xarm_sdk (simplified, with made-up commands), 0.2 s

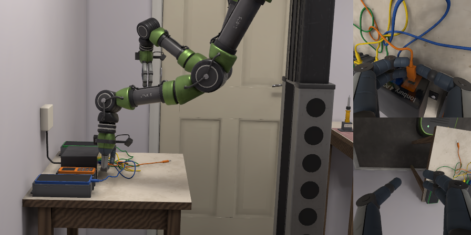R 443 -452 1082, -3 17 -99, -17 97 17, 40, tips 0 -29 145, 12 28 147, -12 28 147. L 556 43 852, 0 -47 -88, 9 88 -47, 11, tips 0 15 129, 12 -12 130, -12 -15 131. Base. Camera 393 1846 1347, -4 -98 -17, -100 3 3
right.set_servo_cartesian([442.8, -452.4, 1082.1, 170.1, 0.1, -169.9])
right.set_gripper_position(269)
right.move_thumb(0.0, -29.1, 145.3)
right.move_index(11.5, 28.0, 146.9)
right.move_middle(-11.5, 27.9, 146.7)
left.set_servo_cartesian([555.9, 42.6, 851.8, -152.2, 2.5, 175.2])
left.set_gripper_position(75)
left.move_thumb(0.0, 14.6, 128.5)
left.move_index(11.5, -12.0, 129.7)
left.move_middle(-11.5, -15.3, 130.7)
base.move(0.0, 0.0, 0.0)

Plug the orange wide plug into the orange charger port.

right.set_servo_cartesian([442.9, -452.5, 1082.1, 170.1, 0.1, -169.9])
right.set_gripper_position(272)
right.move_thumb(0.0, -29.4, 145.2)
right.move_index(11.5, 28.1, 146.9)
right.move_middle(-11.5, 28.0, 146.6)
left.set_servo_cartesian([559.5, 42.6, 852.3, -152.6, 2.7, 175.4])
left.set_gripper_position(0)
left.move_thumb(0.0, 12.5, 127.8)
left.move_index(11.5, -10.8, 129.3)
left.move_middle(-11.5, -12.3, 129.6)
